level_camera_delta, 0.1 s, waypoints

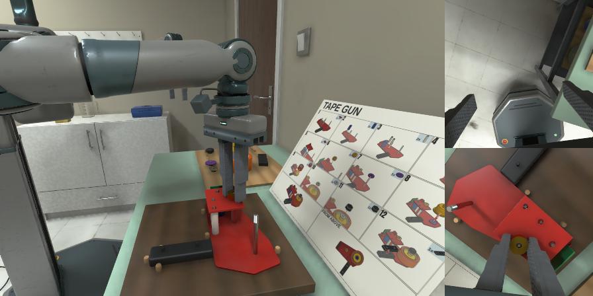R 18 235 436, 0 100 0, -67 0 74, 26. L -227 94 1188, 0 100 0, 60 0 -80, 128. Base. Camera 334, -1 30 95, 100 3 0

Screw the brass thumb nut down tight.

R499500500500500500495 L500501500500500500500 B500500500
